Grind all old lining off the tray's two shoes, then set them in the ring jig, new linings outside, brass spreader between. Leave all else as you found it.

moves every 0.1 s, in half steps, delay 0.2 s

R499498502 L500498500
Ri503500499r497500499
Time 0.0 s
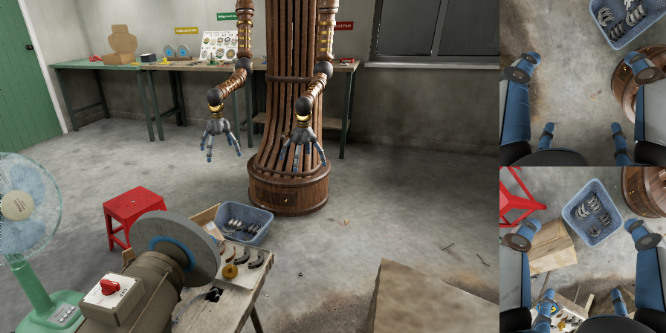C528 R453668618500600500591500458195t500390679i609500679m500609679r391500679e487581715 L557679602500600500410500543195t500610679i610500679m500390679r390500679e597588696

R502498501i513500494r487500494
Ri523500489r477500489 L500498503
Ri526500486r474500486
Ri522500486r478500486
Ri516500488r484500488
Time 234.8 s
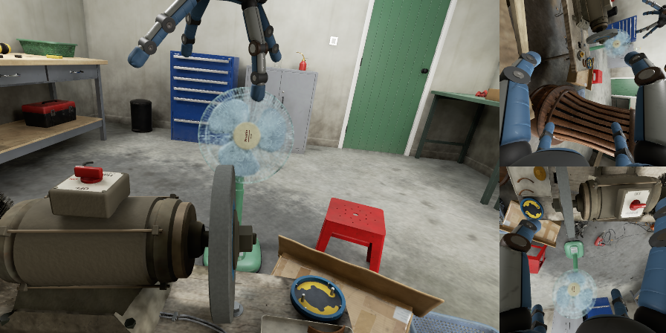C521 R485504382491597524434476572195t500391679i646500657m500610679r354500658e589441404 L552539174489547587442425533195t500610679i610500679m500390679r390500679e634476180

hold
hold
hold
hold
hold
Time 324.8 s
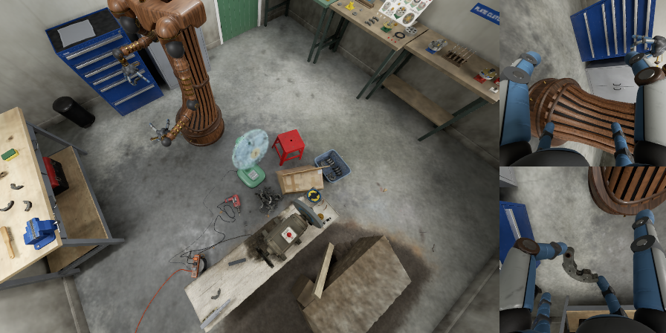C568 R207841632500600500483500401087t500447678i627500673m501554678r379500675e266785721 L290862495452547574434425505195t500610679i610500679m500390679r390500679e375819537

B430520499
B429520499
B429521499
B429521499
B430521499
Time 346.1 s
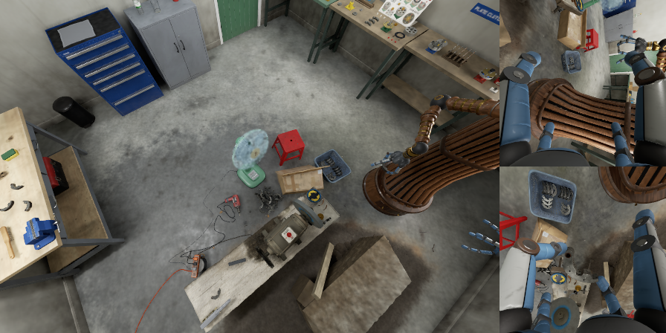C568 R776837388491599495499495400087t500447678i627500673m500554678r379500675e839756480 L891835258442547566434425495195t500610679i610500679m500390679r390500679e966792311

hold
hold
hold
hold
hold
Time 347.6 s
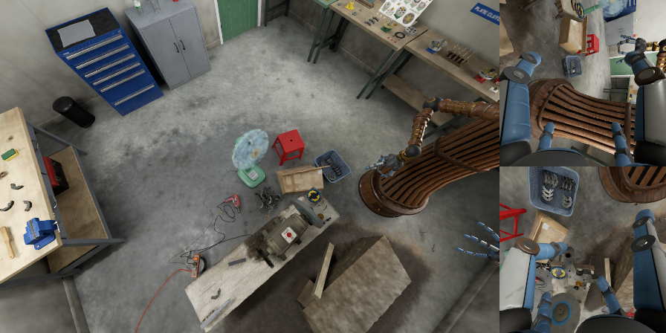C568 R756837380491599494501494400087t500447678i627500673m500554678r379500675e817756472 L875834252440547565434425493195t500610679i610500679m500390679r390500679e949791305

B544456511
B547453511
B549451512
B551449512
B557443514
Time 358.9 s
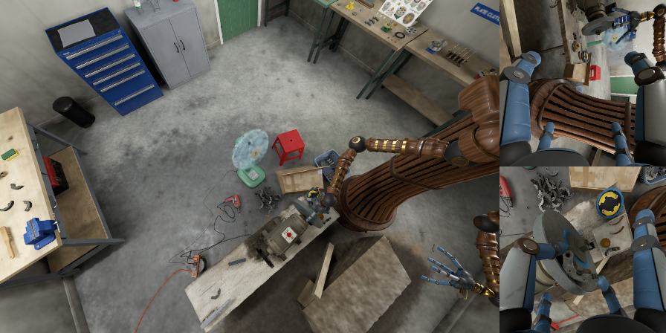C568 R623847307503600501582498442087t500447679i627500672m501554678r379500675e674756394 L799834213433547557435425486195t500610679i610500679m500390679r390500679e866791275

hold
hold
R506496505
R509496507
hold
hold
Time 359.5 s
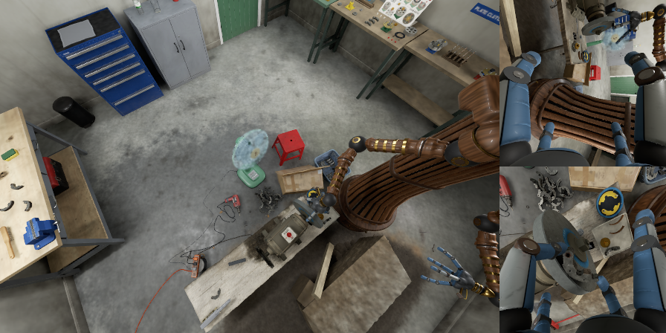C568 R623847307503600501582498442087t500447679i627500672m499554678r379500675e674756395 L799834213433547557435425486195t500610679i610500679m500390679r390500679e866791275

Rm501458483
hold
R500498504500498500500
R490502523500484500500
R478506542498468498500
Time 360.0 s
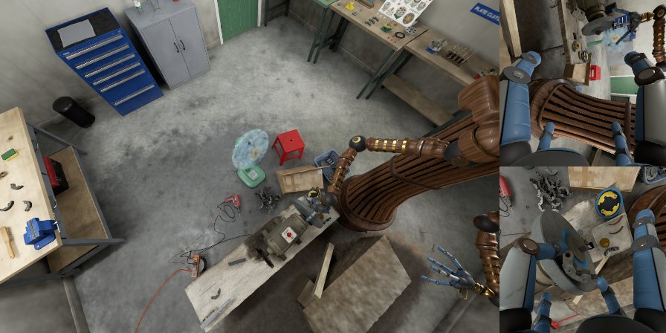C568 R624847308503600501582498443087t500447679i627500672m499554678r379500675e674756395 L799834213433547557435425486195t500610679i610500679m500390679r390500679e866791275

R466508545496462498500e493482513
R461506539496464498500e506504501
R476504522498478500500e508512495
hold
R502496502
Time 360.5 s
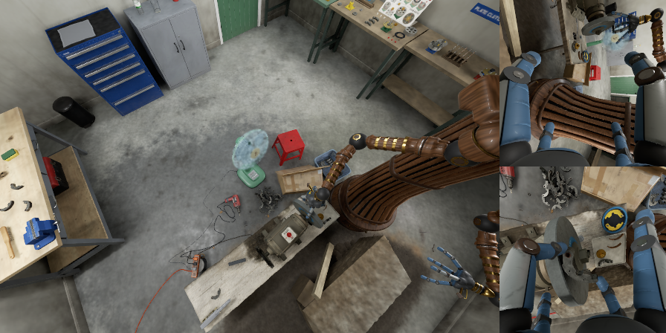C568 R616850317505600500595495469087t500447679i627500672m499554678r379500675e674754397 L799834213433547557435425486195t500610679i610500679m500390679r390500679e866791275

hold
hold
hold
Rm501458482
hold
hold
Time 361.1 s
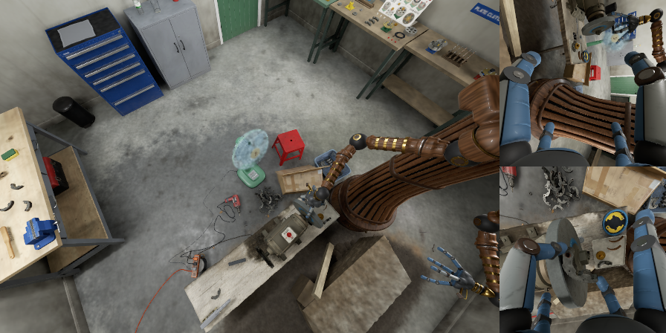C568 R616850317505600500595496469087t500447679i627500672m500554678r379500675e674754398 L799834213433547557435425486195t500610679i610500679m500390679r390500679e866791275

R498496498
R496498496
R498498496
hold
R500496500
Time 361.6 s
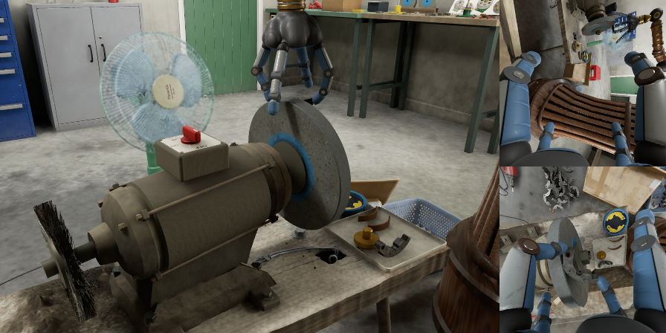C523 R523554481505600500591496460087t500447679i627500672m501554678r379500675e589458555 L696539361439547564434425492195t500610679i610500679m500390679r390500679e769496415

hold
hold
Rm497458483
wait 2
R504496504
R508496506
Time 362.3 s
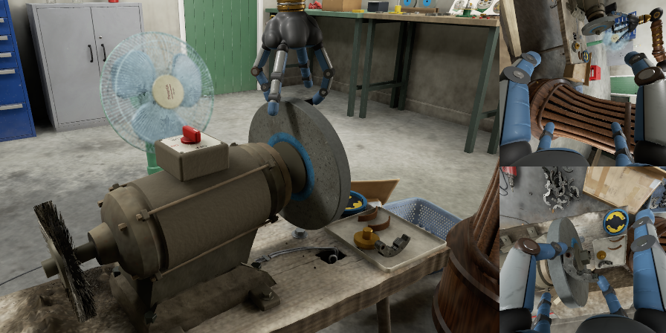C523 R523554481505600500591496460087t500447678i627500672m501554678r379500675e589458555 L696539361439547564434425492195t500610679i610500679m500390679r390500679e769496415

R508496506
hold
hold
hold
R516494486502524500500
R530490472504548502500m501458483
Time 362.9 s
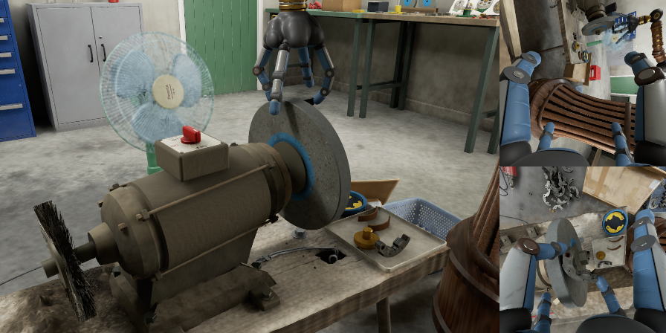C523 R524554482505600500591496459087t500447679i627500672m499554678r379500675e590458556 L696539361439547564434425492195t500610679i610500679m500390679r390500679e769496415

R536490466504558504500
R534492466504558504500
R532492462504558502500
R528492460504558502500
R524494460504558504500e525546456
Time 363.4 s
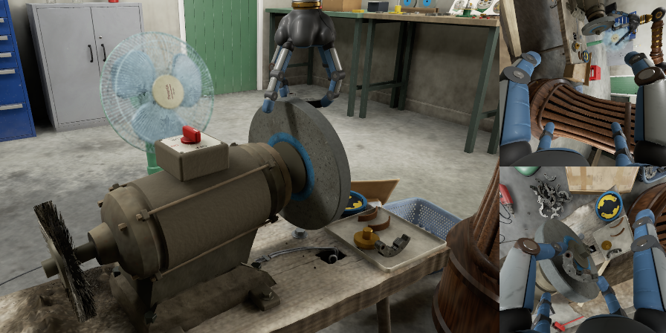C523 R532552473503600502560500420087t500447679i627500672m500554678r379500675e597468551 L696539361439547564434425492195t500610679i610500679m500390679r390500679e769496415

R522494462504554504500e525544454
R516494476502532502500
hold
hold
hold
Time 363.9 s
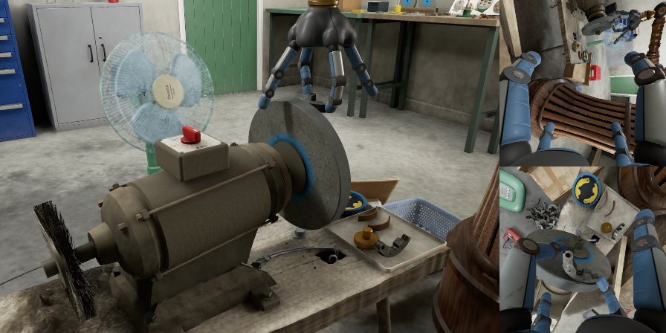C523 R536551466502600504526503404087t500447679i627500672m500554678r379500675e602476543 L696539360439547564434425492195t500610679i610500679m500390679r390500679e769496415

hold
hold
hold
R498498498
R496498496
R498496496
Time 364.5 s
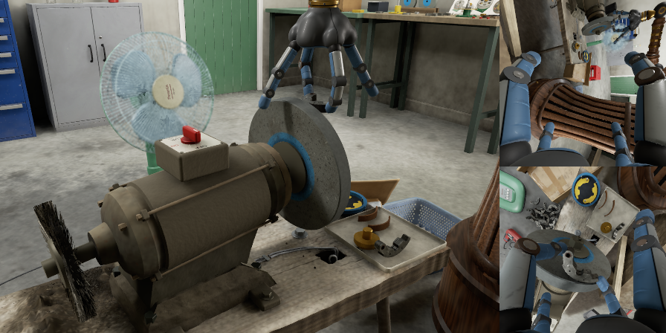C523 R536552466502600504527503404087t500447679i627500672m500554678r379500675e602476542 L696539361439547564434425492195t500610679i610500679m500390679r390500679e769496415

R500496498
R500496500500502502500
hold
Rm497459483
hold
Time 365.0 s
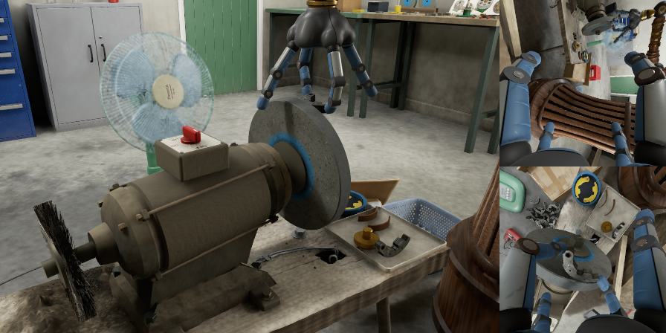C523 R535552465501600504526503404087t500447679i627500672m502554678r379500675e601476542 L696539361439547564434425492195t500610679i610500679m500390679r390500679e769496415

hold
R506496504
R510496506
hold
hold
hold
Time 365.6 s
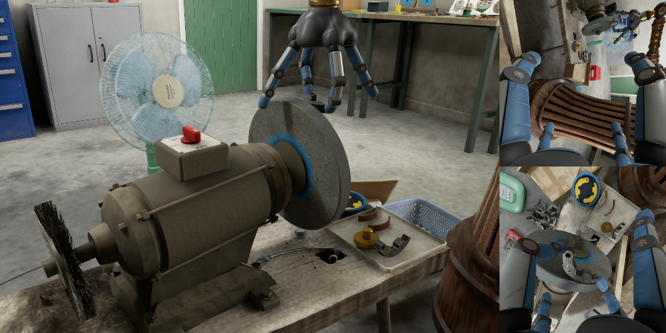C523 R536551466501600504526503404087t500447678i627500672m499554678r379500675e602476543 L696539361439547564434425492195t500610679i610500679m500390679r390500679e769496415

R520502488502516500500
R536508474502532502500
R538512464502538502500
R528512462502536502500
R518506476502522502500
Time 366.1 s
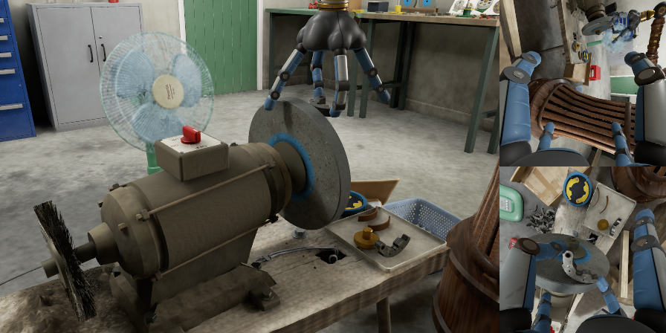C523 R541553461501600504507504400087t500447678i627500672m499554678r379500675e607481538 L696539361439547564434425492195t500610679i610500679m500390679r390500679e769496415

R508500492
hold
R502498502500500500500
hold
R502496500
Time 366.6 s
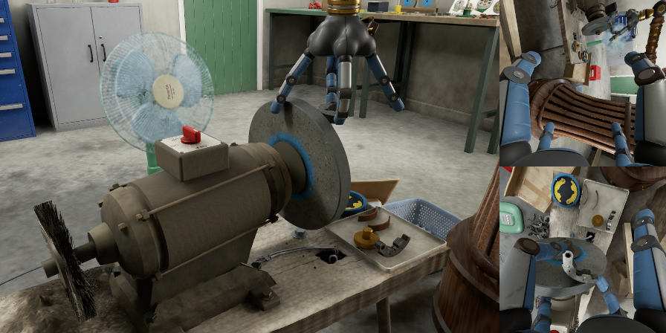C523 R543555458501600505497505400087t500447678i627500672m499554678r379500675e609484534 L696539361439547564434425492195t500610679i610500679m500390679r390500679e769496415

hold
Rm501459483
hold
hold
R498498498
R496498496
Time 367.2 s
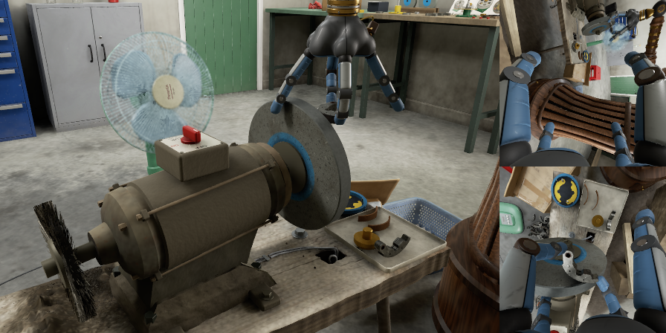C523 R543555457501600505497506400087t500447678i627500672m500554678r379500675e609484534 L696539361439547564434425492195t500610679i610500679m500390679r390500679e769496415

hold
R500496500
hold
hold
hold
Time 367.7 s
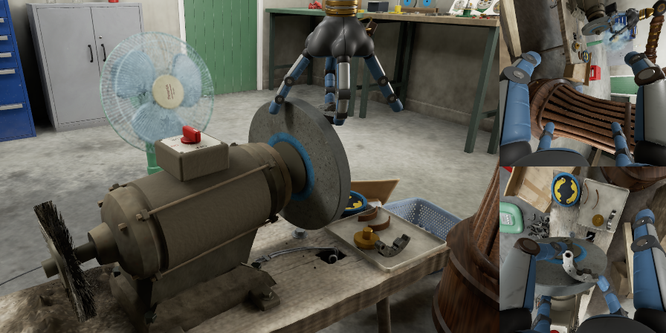C523 R542555457501600506497506400087t500447679i627500672m502554678r379500675e608483533 L696539361439547564434425492195t500610679i610500679m500390679r390500679e769496415

hold
hold
R506496502m497459483
R510496506
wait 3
R512466508
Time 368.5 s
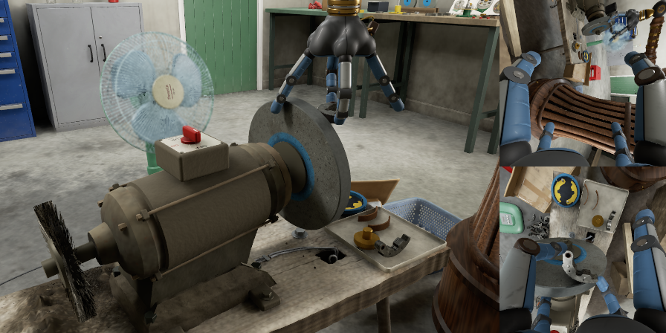C523 R543555457501600505497505400087t500447678i627500672m499554678r379500675e609484534 L696539361439547564434425492195t500610679i610500679m500390679r390500679e769496415

R526434518m501459483
R552434539e509474564
R577454559e523466590
R589474571e529454602
R595490571e541456596
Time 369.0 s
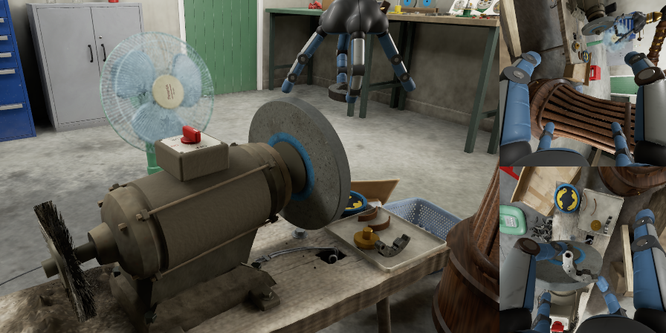C523 R553543465500600505497505400087t500447678i627500672m500554678r379500675e612479547 L696539361439547564434425492195t500610679i610500679m500390679r390500679e769496415

R601516555500504498500e559472571
R606546527498510498500e571492543
R602572493496514498500
R590588465496518500500
R581596451496520500500
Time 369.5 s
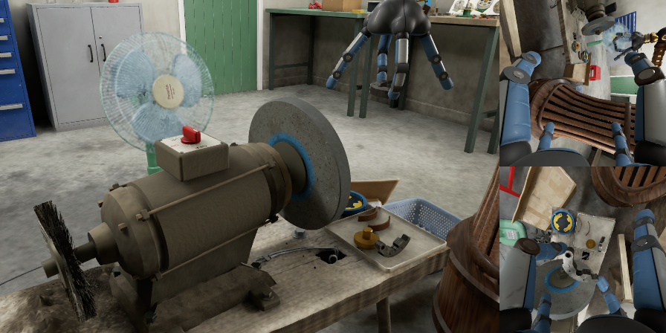C523 R580551475500600503491503400087t500447678i627500672m500554678r379500675e629473564 L696539361439547564434425492195t500610679i610500679m500390679r390500679e769496415

R579596449496518500500
R560570463496514500500
R528528484
hold
hold
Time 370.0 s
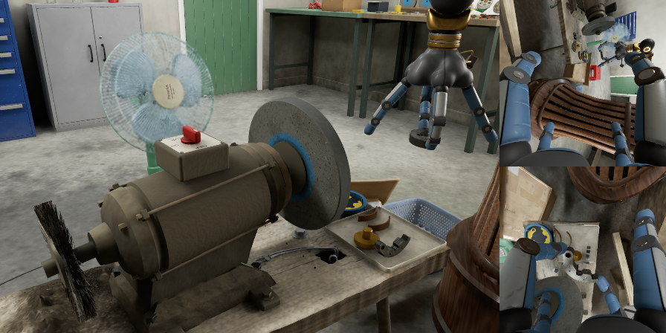C523 R596572464499600501477501403087t500447678i627500672m500554678r379500675e638480557 L696539360439547564434425492195t500610679i610500679m500390679r390500679e769496415

hold
hold
hold
R502506502e496506502 L502508502e500508498
R502522502e496522502 L502522502e500522498
R500536500e498536500 L502536502e500536498
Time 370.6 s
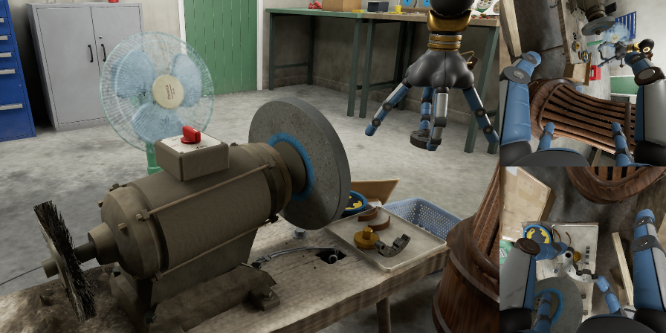C523 R596572464500600500477500403087t500447678i627500672m500554678r379500675e638481557 L696539361439547564434425492195t500610679i610500679m500390679r390500679e769496415

R500546500e500542498 L500546500e500540498
R500548500e500542498 L500550500e500540496
R502542502e500542500 L502544502e500540498
R502536502e500540500 L502538502e500542500
R502538502e500542500 L502538502e500540500
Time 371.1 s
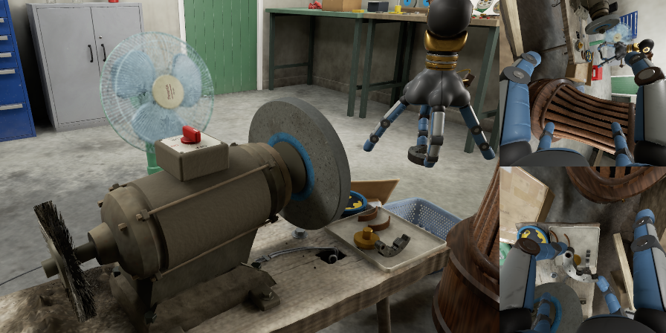C523 R596584464500600500477500403087t500447678i627500672m500554678r379500675e637491557 L696551361439547564434425492195t500610679i610500679m500390679r390500679e769507415

R500540500e500542500 L502540502e502540498
R500538500e500542500 L502538500e502540498
R500536500e500542500 L502538500e500540498
R502534502e500540502 L500536502e500540500
R502524502e500538504 L500526502e500540500
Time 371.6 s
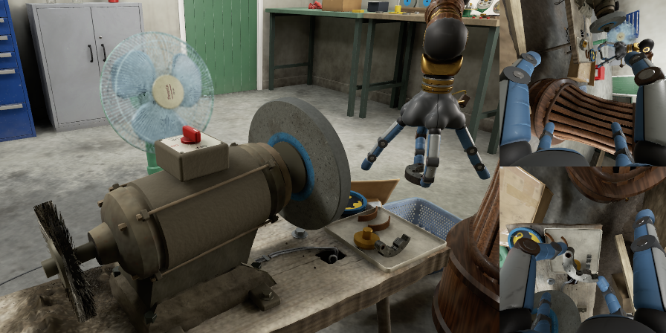C523 R596596464500600500477500403087t500447678i627500672m500554678r379500675e637503557 L696563361439547564434425492195t500610679i610500679m500390679r390500679e769518415

R500510500e500522502 Le500524500
R500500500
L502500500
hold
hold
